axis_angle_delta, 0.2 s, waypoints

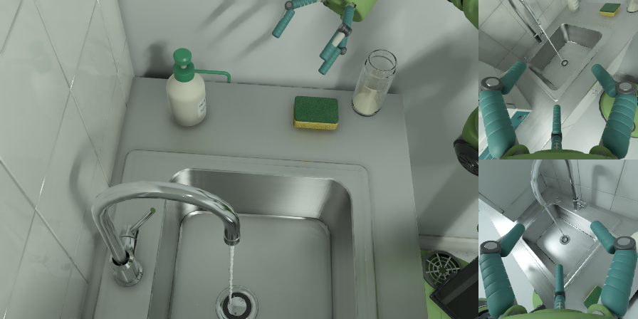R 289 -480 342, 87 16 -47, 25 -95 15, 102. L 383 28 314, 18 -87 -46, -98 -21 2, 102. Camera 740 -142 956, -35 -37 -86, -75 66 2

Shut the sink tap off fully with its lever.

right gripper: 6.2
